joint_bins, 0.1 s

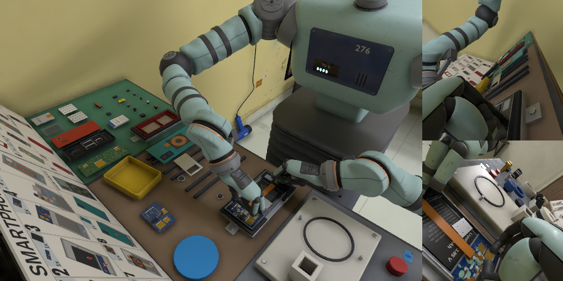R joints 72 40 -61 97 104 -66 -10, 483 6 30, 0 3 -100, 0 100 3, 5, tips 14 26 90, 15 52 91, 5 36 62. L joints 26 43 -41 133 57 -50 13, 361 14 26, 14 -43 -89, -37 81 -45, 0, tips 18 -37 67, 14 -42 105, 5 -37 62. Torso joints 163. Base. Camera 804 197 537, -56 -52 -64, -69 73 1

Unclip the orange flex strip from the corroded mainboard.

128 128 128 127 129 128 127 4 129 131 127 129 125 127 129 128 127 128 129 129 130 129 127 129 0 128 128 128 128 128 128 128 128 128 128 128 128 128
